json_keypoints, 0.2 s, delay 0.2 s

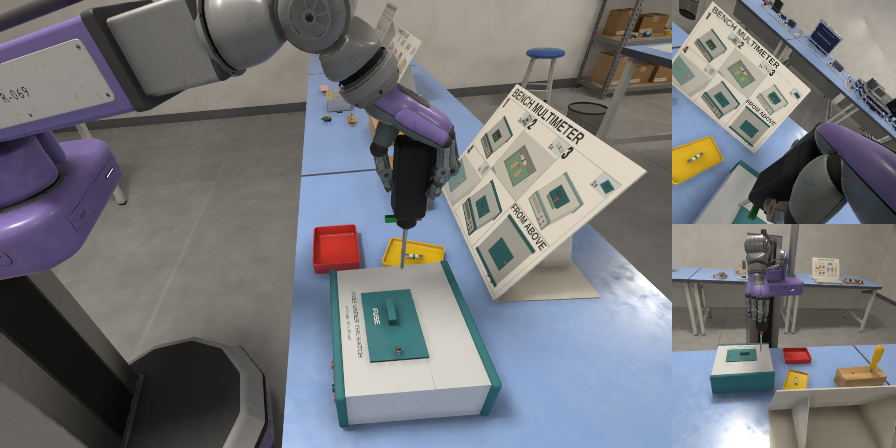R 652 -225 283, -5 2 -100, 98 -19 -5, 36, tips 14 22 122, 20 72 123, 4 73 123, -13 68 120, -27 68 108. Camera 485 -587 517, 13 78 -61, 97 -22 -7
{"arm": {"points": [657.4, -227.9, 403.3, 624.2, -219.7, 284.9, 679.0, -230.3, 282.0], "thumb": [14.1, 21.8, 121.8], "index": [20.2, 72.2, 123.2], "middle": [3.7, 73.1, 122.9], "ring": [-12.8, 68.5, 119.5], "little": [-27.5, 67.7, 107.5]}}

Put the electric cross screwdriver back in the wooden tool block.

{"arm": {"points": [699.7, -135.6, 396.6, 674.4, -128.3, 277.7, 714.6, -135.7, 275.8], "thumb": [18.1, 60.8, 104.8], "index": [20.4, 47.3, 116.4], "middle": [4.3, 61.0, 119.0], "ring": [-12.5, 63.5, 118.3], "little": [-27.5, 67.6, 107.5]}}
